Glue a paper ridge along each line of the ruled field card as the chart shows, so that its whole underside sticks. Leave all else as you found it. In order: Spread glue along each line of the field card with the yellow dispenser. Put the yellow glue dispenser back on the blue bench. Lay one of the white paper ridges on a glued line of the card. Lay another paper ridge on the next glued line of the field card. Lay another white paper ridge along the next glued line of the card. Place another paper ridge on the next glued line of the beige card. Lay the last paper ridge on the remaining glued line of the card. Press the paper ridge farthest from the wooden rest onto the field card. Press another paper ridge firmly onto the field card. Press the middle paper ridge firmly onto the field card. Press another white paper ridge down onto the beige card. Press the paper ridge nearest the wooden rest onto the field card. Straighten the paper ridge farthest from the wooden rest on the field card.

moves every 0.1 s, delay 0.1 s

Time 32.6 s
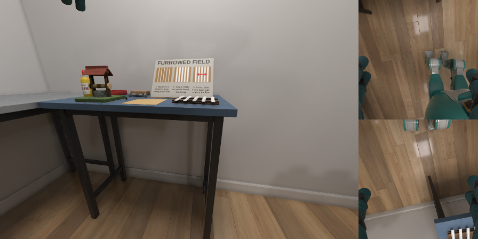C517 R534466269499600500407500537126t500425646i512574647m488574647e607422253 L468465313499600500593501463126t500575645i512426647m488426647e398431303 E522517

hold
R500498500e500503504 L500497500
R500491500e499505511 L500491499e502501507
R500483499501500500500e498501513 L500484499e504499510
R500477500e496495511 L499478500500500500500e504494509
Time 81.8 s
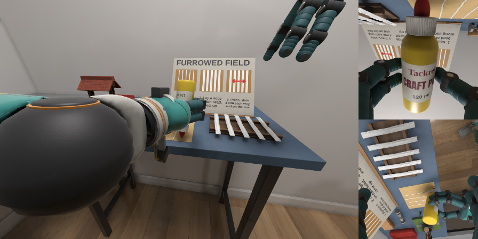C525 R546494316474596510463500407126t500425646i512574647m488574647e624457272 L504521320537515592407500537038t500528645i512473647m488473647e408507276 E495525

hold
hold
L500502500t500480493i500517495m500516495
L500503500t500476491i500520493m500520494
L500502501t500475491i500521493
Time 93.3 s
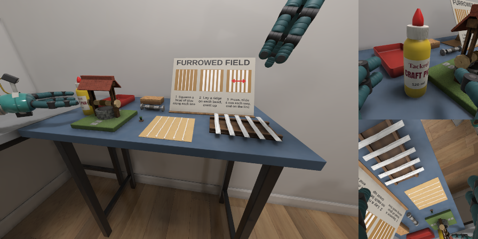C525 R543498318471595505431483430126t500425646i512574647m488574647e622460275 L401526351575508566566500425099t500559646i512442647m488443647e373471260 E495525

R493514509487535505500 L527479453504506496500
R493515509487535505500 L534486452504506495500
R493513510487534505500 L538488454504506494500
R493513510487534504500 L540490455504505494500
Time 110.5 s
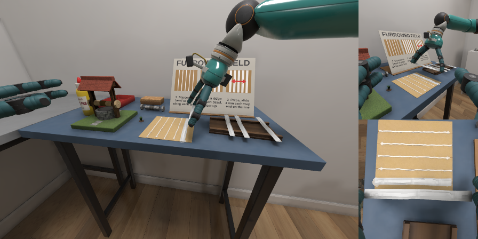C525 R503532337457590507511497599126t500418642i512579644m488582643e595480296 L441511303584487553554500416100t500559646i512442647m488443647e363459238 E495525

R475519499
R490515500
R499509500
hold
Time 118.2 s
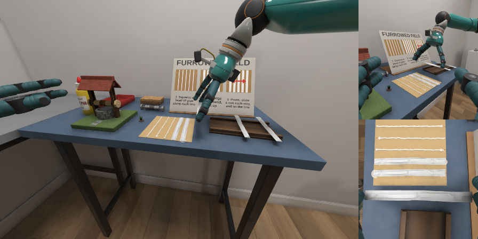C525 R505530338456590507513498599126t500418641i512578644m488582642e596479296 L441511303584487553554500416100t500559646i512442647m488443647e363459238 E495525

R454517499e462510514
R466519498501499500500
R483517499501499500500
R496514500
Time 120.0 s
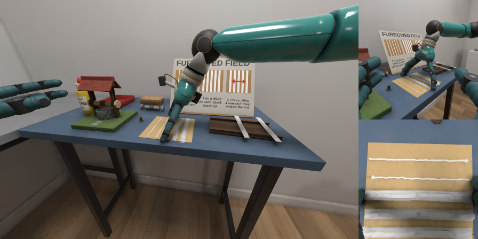C525 R490543337457590507512498599126t500417641i512578644m488583642e582487299 L441511303584487553554500416100t500559646i512442647m488443647e363460238 E495525

Rt500496497i500505497m500505497
Rt500492494i500509495m500508494
Ri500508495m500506495
Rt500496497i500507496
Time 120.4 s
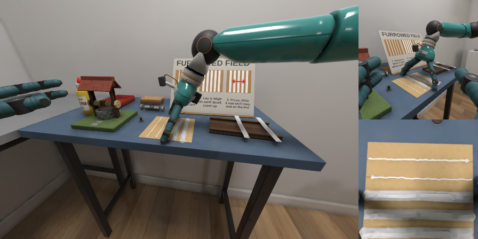C525 R490543337457590507512497599126t500410636i512586639m488589637e583487299 L441511303584487553554500416100t500559646i512442647m488443647e363460238 E495525

Ri500504497m500501499
hold
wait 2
R500497500
R500492500
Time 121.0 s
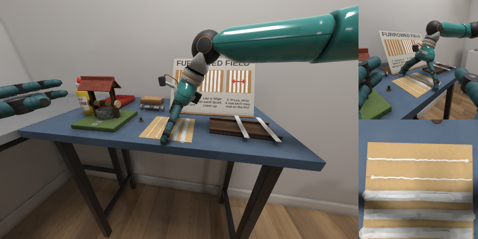C525 R490543337457590508512497599126t500409635i512590636m488590636e583486299 L441511303584487553554500416100t500559646i512442647m488443647e363460238 E495525

R504484500
R512476500
R526474500
R543479500
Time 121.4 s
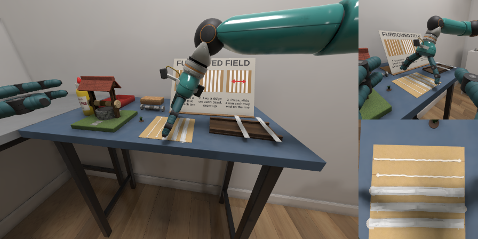C525 R494535337457590508512497599126t500409635i512590636m488590636e588482298 L441511303584487553554500416100t500559646i512442647m488443647e363460238 E495525

R553486499e544486482
R556492498499501500500e544487478
R557497497e542489475
R556500496500501500500
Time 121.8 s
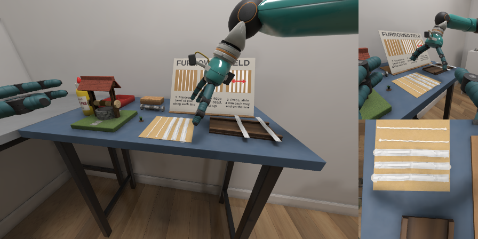C525 R516530337457590508513497599126t500409635i512590636m488590636e607476289 L441511303584487553554500416100t500559646i512442647m488443647e363460238 E495525

R555502495500502500500
R553503495500502500500
R544503495500502499500
R530503496
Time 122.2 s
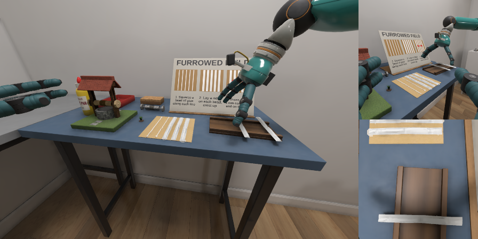C525 R542531335458590510516497599126t500409635i512590636m488590636e621472277 L441511303584487553554500416100t500559646i512442647m488443647e363459238 E495525

R516502498
R506501500500500500500
hold
hold
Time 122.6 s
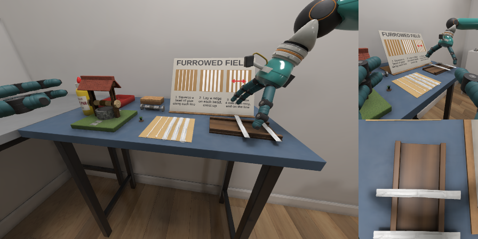C525 R546531334458590510517496599126t500409635i512590636m488590636e623471274 L441511303584487553554500416100t500559646i512442647m488443647e363459238 E495525

hold
R500507500
R500514500499501500500
R500517500
R500516501
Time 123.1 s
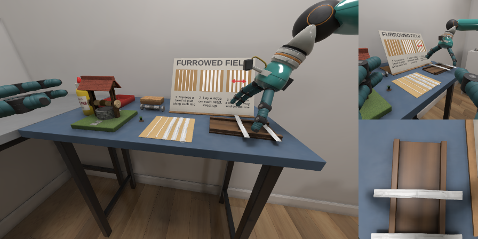C525 R546535334458590510518497598126t500409635i512590636m488590636e622474274 L441511303584487553554500416100t500559646i512442647m488443647e363459238 E495525

R500514501
R500510500
R500505500
hold
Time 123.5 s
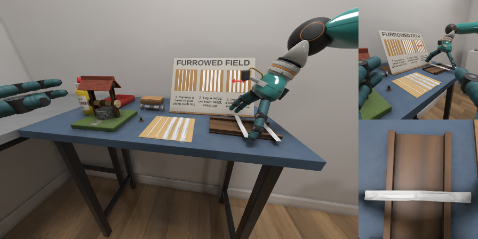C525 R546540335458590510518497598126t500409635i512590636m488590636e622476275 L441511303584487553554500416100t500559646i512442647m488443647e363459238 E495525

R500500500
hold
Rt500504503i500496503m500495504
Rt500512508i500488508m500487509
Rm500487508
Rt500501501i500499501m500497502
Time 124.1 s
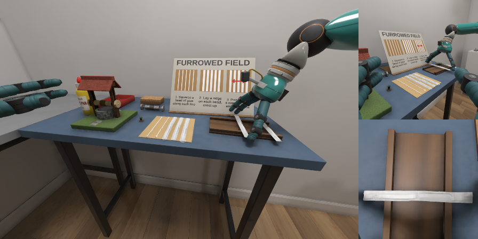C525 R546540335458590510518497598126t500415640i512584641m488584641e622476275 L441511303584487553554500416100t500559646i512442647m488443647e363459238 E495525

Rt500501500i500500499m500498501
Rt500502501i500500499m500497502
Ri500498501m500496502
hold
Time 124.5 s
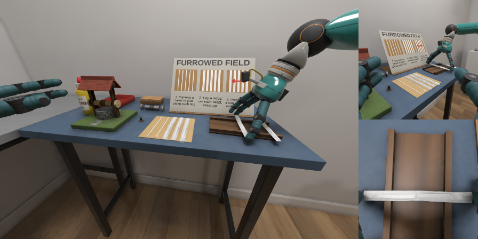C525 R546540335458590510518497598126t500417641i512581642m488582643e622476275 L441511303584487553554500416100t500559646i512442647m488443647e363459238 E495525

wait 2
R500499500
R500497500
R500493500
R499488500e501491500
R494481501
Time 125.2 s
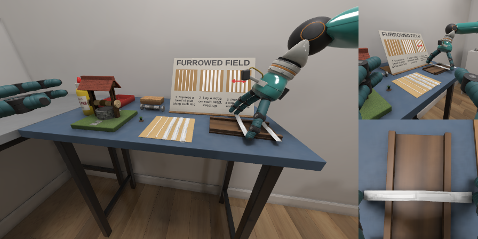C525 R546538335458590510518497598126t500417641i512580643m488581643e622474275 L441511303584487553554500416100t500559646i512442647m488443647e363459238 E495525

R485476502500499501500
R468479505
R453485507499498501500
R445492507499497501500
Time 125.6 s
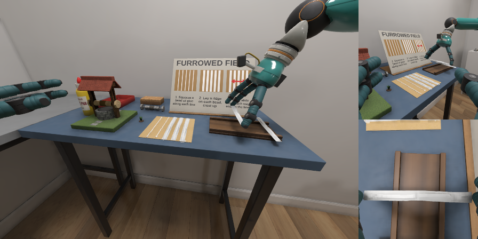C525 R533529336457590509516498599126t500417641i512580643m488581643e615474282 L441511303584487553554500416100t500559646i512442647m488443647e363460238 E495525

R443496507
R443500506500499501500e461506528
R444503504500499500500
R444507503501498500500
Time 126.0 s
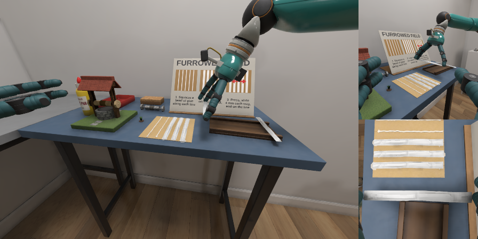C525 R509528339456590507513499599126t500417641i512580643m488581643e598477294 L441511303584487553554500416100t500559646i512442647m488443647e363460238 E495525

R445511501
R450516500501500499500
R456518500
R473519500
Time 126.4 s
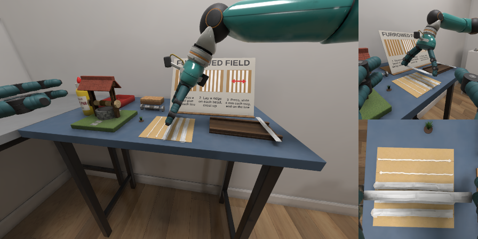C525 R489534339457590507512498599126t500417641i512580643m488581643e579482301 L441511303584487553554500416100t500559646i512442647m488443647e363459238 E495525

R489516500501500500500
R498510499
hold
hold
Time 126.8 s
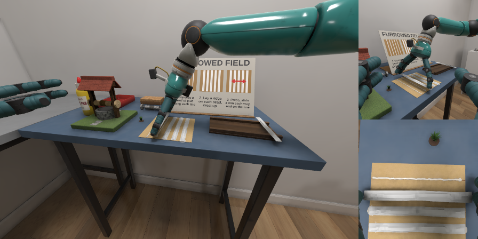C525 R484539339457590507512497599126t500417641i512580643m488581643e577485301 L441511303584487553554500416100t500559646i512442647m488443647e363459238 E495525

hold
R500505500
R500510500
R500510500
R500507500e500500500
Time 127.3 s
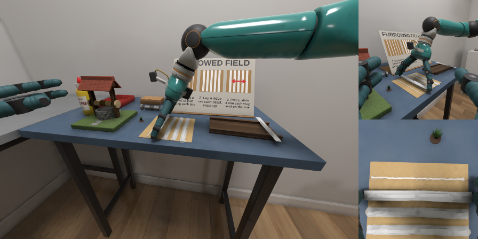C525 R484542339457590507512497599126t500417641i512580643m488581643e577487301 L441511303584487553554500416100t500559646i512442647m488443647e363460238 E495525

R500504500
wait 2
Rt500501501
Rt500501500m500499500
Rt500499499i500501499m500501499
Rt500498498i500503498m500503498
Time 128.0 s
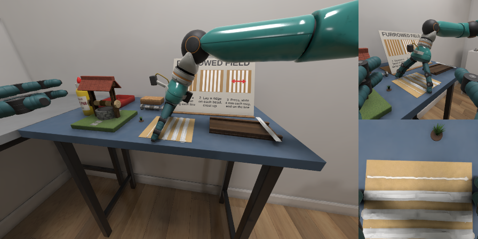C525 R484543339457590507512497599126t500416640i512581642m488582642e577486301 L441511303584487553554500416100t500559646i512442647m488443647e363460238 E495525

Rt500496498i500504498m500504498
Rt500495497i500505497m500505497
R500500500t500494496i500506496m500507495
Ri500506496
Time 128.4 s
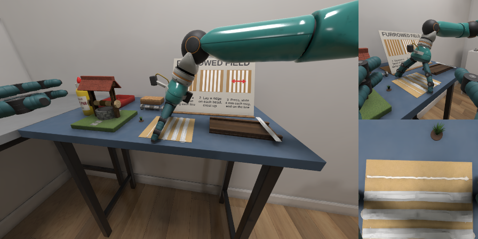C525 R484543339457590507512497599126t500411637i512585639m488587639e577486301 L441511303584487553554500416100t500559646i512442647m488443647e363460238 E495525

hold
hold
Rm500500499
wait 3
R500499500
R500495500
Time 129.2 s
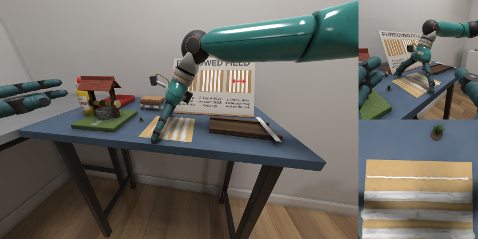C525 R484543339457590507512497599126t500409635i512589637m488590636e577486301 L441511303584487553554500416100t500559646i512442647m488443647e363460238 E495525

R501488500
R508480500
R518475500500499500500
R534476500
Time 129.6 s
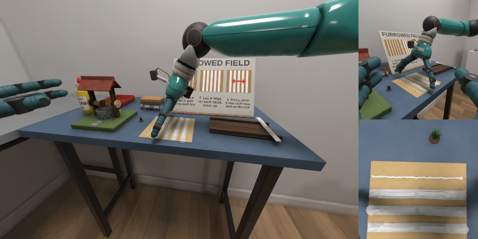C525 R486537339457590508512497599126t500409635i512589637m488590636e581482301 L441511303584487553554500416100t500559646i512442647m488443647e363459238 E495525

R548481499
R556488497
R557493496e546489479
R557497495499500500500e543488476
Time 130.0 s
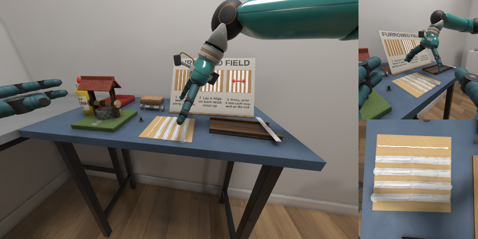C525 R510529338457590508511497599126t500409635i512589637m488590636e599478294 L441511303584487553554500416100t500559646i512442647m488443647e363460238 E495525

R557499494
R557501494499501500500
R556503493
R556502492499501499500
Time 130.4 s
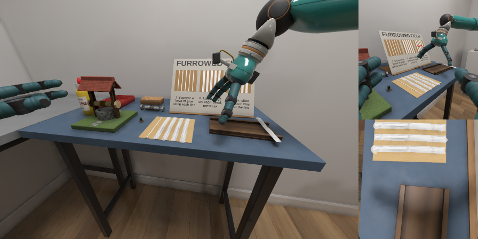C525 R535530335457590508512498599126t500409635i512589637m488590636e616474281 L441512303584487553554500416100t500559646i512442647m488443647e363460238 E495525

R555502490500502499500
R553503490
R548503491500502500500
R536503493500502500500
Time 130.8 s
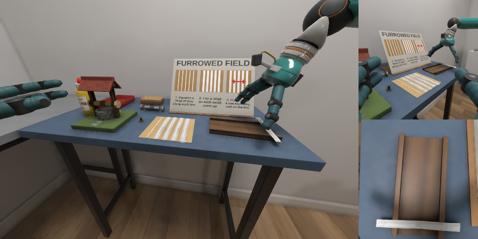C525 R555531332457590509515497599126t500409635i512589637m488590636e628468267 L441511303584487553554500416100t500559646i512442647m488443647e363460238 E495525

R523502495e509488485
R510501498500501499500
hold
R500500500500500500500
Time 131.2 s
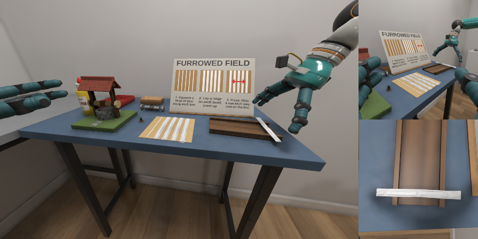C525 R563531330458590510517497599126t500409635i512589637m488590636e630465263 L441511303584487553554500416100t500559646i512442647m488443647e363460238 E495525

hold
hold
R500507500
R500514501499501500500
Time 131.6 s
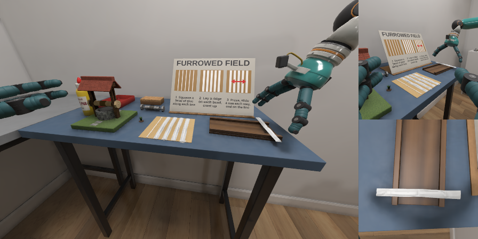C525 R564532330458590510517496599126t500409635i512589637m488590636e630465263 L441511303584487553554500416100t500559646i512442647m488443647e363460238 E495525

R500518501
R500517501
R500514500
R500509500
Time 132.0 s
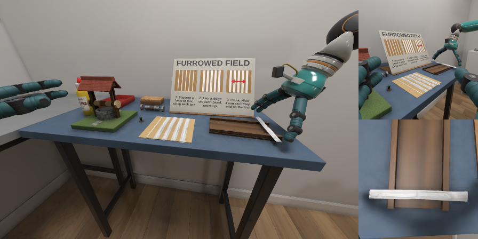C525 R564539330458590510517498598126t500409635i512589637m488590636e629469264 L441511303584487553554500416100t500559646i512442647m488443647e363460238 E495525

R500505500
hold
hold
hold
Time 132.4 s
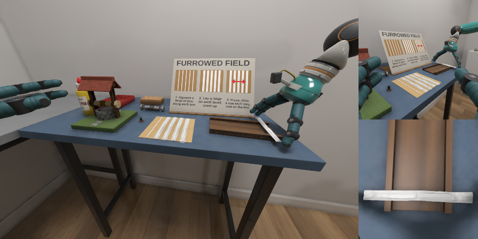C525 R564541330458590510518497598126t500409635i512589637m488590636e629469264 L441511303584487553554500416100t500559646i512442647m488443647e363460238 E495525

Rt500510506i500491506m500493505
Rt500513508i500488508m500490507
Rt500512508m500490508
Rt500503502i500495503m500491506
Rt500498499i500499500m500500499
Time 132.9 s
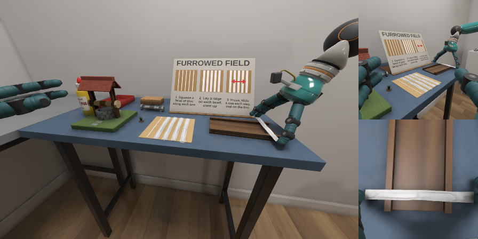C525 R564541330458590510518497598126t500419642i512579644m488583642e629469264 L441511303584487553554500416100t500559646i512442647m488443647e363460238 E495525

Rm500500499
Rt500500499m500502498
Rt500503501i500498501m500498501
Rt500503502
